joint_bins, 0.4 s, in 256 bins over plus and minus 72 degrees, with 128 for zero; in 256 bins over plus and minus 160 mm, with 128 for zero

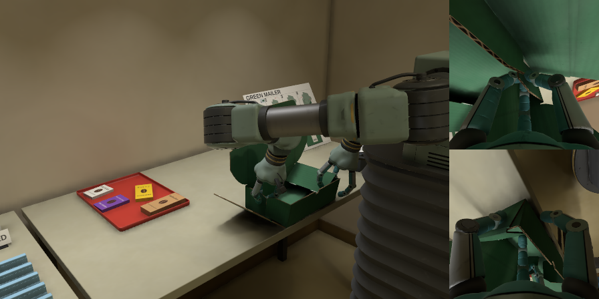R joints 59 34 -84 128 81 -116 8, 421 -107 839, 34 4 -94, -48 87 -14, 58, tips 0 -41 146, 34 19 146, -28 12 148. L joints 81 29 -106 108 80 -86 27, 516 114 833, 34 1 -94, -5 100 0, 0, tips 0 8 145, 2 -5 145, -7 -4 145. Torso joints 381. Base. Camera -221 874 1367, 72 -61 -33, -65 -76 -3

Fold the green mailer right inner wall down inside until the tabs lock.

128 128 127 124 130 129 126 80 128 128 128 128 128 128 128 128 128 126 128 128 126 128 129 126 41 128 128 128 128 128 128 128 128 128 128 128 128 128
